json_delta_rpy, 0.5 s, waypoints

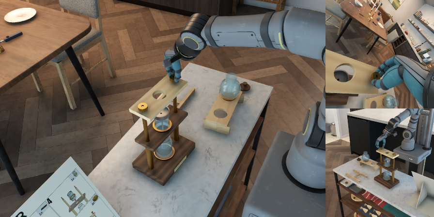R 478 -11 306, 0 1 -100, 83 -55 -1, 17, tips 12 24 104, 17 55 105, 3 53 105. Base. Camera 117 589 843, 41 -60 -69, -85 -52 -5

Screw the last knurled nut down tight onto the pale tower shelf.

{"arm": {"position": {"x": -0.4, "y": -0.3, "z": -2.7}, "rotation": {"roll": -0.2, "pitch": -0.3, "yaw": -71.7}, "grip": 0.02, "thumb": {"thumb_x": 3.8, "thumb_y": 10.1, "thumb_z": -2.4}, "index": {"index_x": 0.0, "index_y": -7.2, "index_z": -2.3}, "middle": {"middle_x": 0.2, "middle_y": -2.2, "middle_z": -1.1}}, "base": {"forward": 0.1, "left": -0.2, "turn_left": 0.0}}
